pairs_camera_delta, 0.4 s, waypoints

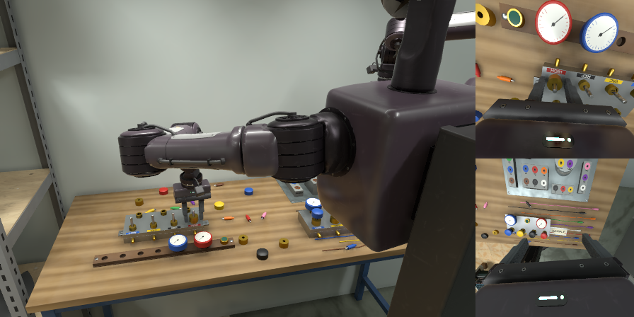R 471 -132 1071, -1 91 42, 93 -15 34, 110. L -143 188 1056, -1 90 43, -95 12 -27, 39. Base. Camera 673, 1 -91 -42

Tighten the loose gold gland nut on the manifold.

R: position x=+0 y=+0 z=+0 rotation rx=+0.1 ry=+0.0 rz=+0.0 | L: position x=+0 y=+0 z=+0 rotation rx=+0.0 ry=-0.3 rz=-0.3 grip=-15 | base forward=+0 left=+0 turn_left=+0.0
